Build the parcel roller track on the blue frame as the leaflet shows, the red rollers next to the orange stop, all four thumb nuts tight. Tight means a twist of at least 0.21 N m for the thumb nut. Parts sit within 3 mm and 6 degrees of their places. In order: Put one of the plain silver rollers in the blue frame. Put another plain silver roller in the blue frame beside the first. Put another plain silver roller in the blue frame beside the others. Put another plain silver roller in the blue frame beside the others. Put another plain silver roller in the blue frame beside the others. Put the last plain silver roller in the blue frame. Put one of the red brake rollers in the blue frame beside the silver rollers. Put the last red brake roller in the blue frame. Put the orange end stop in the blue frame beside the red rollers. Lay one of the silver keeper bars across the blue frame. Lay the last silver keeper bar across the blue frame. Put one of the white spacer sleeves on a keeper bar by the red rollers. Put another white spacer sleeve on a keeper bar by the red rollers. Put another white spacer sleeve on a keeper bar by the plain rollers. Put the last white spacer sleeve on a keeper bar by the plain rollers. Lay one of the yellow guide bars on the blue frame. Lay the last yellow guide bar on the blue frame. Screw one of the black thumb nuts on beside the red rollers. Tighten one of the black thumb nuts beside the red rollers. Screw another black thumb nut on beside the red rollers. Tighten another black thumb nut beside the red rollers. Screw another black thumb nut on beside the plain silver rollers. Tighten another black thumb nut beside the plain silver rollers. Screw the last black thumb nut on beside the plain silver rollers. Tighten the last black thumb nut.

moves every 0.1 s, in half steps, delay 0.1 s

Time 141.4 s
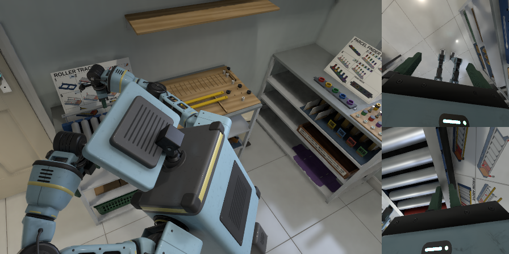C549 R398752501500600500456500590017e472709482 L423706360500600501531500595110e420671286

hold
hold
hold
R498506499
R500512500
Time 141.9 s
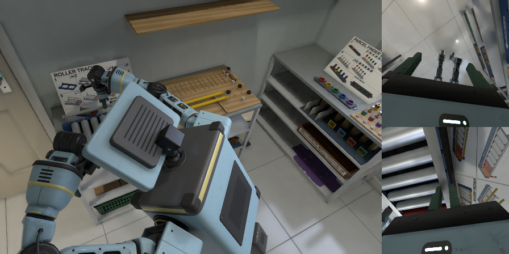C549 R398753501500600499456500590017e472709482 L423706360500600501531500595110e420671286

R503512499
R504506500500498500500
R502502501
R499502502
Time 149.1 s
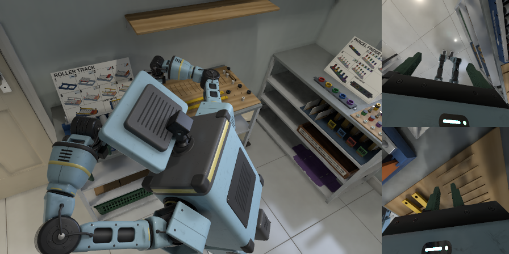C549 R470764550500600500489500599026e545714529 L432706379500600501531499595110e430671307

B497463500
B496463500
B496464500
B497466500
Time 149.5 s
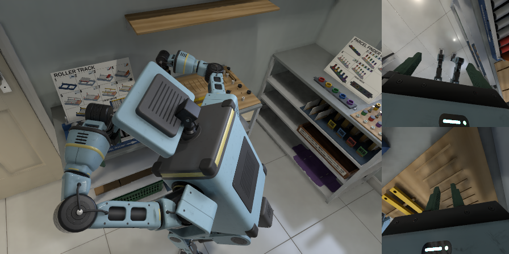C549 R478764566500600500489500599026e551714543 L439706396500600500531500595110e436671321

B497468499
B497472499
B497476500
B498480500
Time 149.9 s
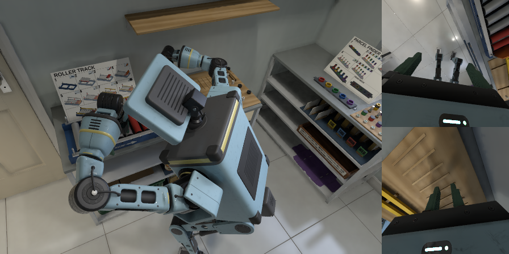C549 R483764578500600500489500599026e556714554 L444706408500600500531500595110e441671333

B499484500
B499490500
B499495500
hold
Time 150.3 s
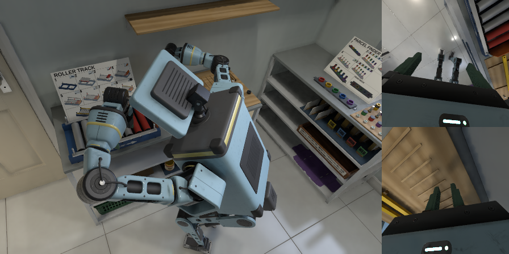C549 R485764583500600500489500599026e558714559 L446706412500600500531500595110e443671338

hold
hold
hold
hold
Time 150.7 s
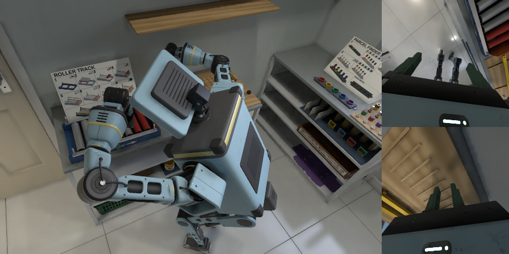C549 R485764582500600500489500599026e558714559 L446706412500600501532500595110e443671337

hold
R504500502500500500508
R520496510
R542490518
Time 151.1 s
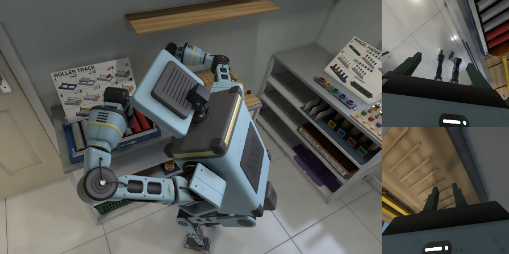C549 R488763584500600500489500599034e560714559 L446706412500600501531499595110e443671337

R566490530
R584492539
R593494543
R597496543
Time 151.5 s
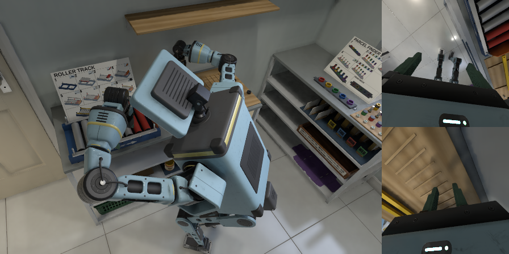C549 R503762591500600500489500599034e573710557 L446706412500600501532499595110e443671337

R596496545
R596496545
R596498545
R597500543
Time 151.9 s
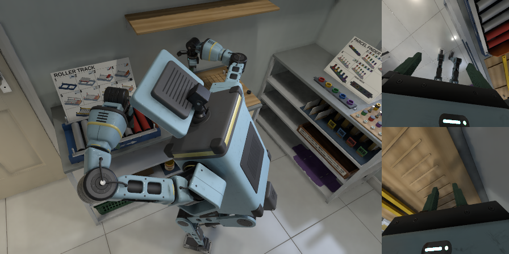C549 R526761602500600500489500599034e585705554 L446706412500600501532499595110e443671337

R595500542e539488484
R594500544e535492484
R594500544e530492484
R597500543e524492487
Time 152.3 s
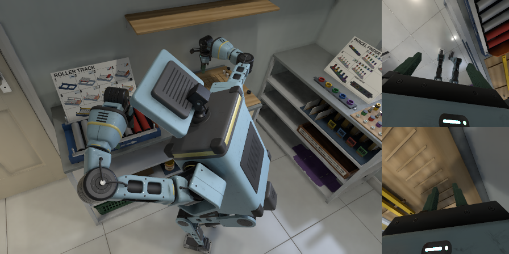C549 R547761611500600500489500599034e593703550 L446706412500600501532499595110e443671337

R597500543e519496489
R594500544
R593500543
R585500539500500500500
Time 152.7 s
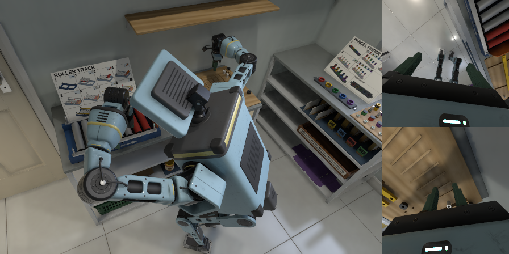C549 R567761621500600500489500599034e595702549 L446706412500600501532499595110e443671337

R571500532
R557500525
R540500518
R525500512
